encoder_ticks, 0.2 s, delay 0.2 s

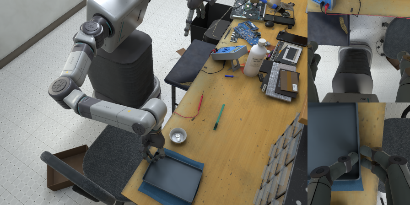R joints 100 73 -66 80 -115 96 -1, 662 -580 774, 8 -31 -95, -99 -10 -5, 1, tips 0 -9 145, 12 10 146, -12 10 146. L joints 147 16 -84 94 123 -101 173, 565 -26 1022, 0 0 -100, 0 -100 0, 126, tips 0 75 145, 12 -74 147, -12 -74 147. Torso joints 61. Camera 902 -843 1609, -36 48 -80, 85 52 -8
3183,2875,1292,2957,743,3135,2031,1,0,-9,145,12,10,146,-12,10,146,3715,2232,1091,3119,3444,894,4016,126,0,75,145,12,-74,147,-12,-74,147,61

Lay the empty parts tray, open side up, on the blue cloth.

3182,2875,1291,2957,743,3135,2031,19,0,-21,145,12,16,146,-12,16,146,3716,2232,1091,3119,3444,894,4016,126,0,75,145,12,-74,147,-12,-74,147,61
